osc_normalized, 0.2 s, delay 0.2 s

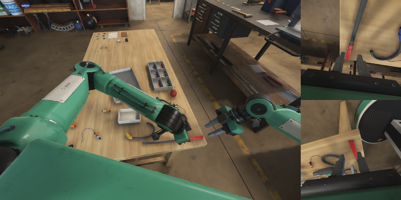R 429 -189 806, -14 46 -88, -96 -29 0, 32. L 386 -86 784, 19 -46 -87, 92 39 0, 32. Base. Head 14 50. Camera 129 17 1313, 62 16 -77, 24 -97 0

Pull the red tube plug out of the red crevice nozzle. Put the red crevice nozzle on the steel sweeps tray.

[-0.001, 0.003, -0.012, 0.003, 0.000, 0.019, 0.41, 0.000, 0.000, 0.000, 0.000, 0.000, 0.000, 0.42, 0.000, 0.000, 0.000, 0.000, 0.000]
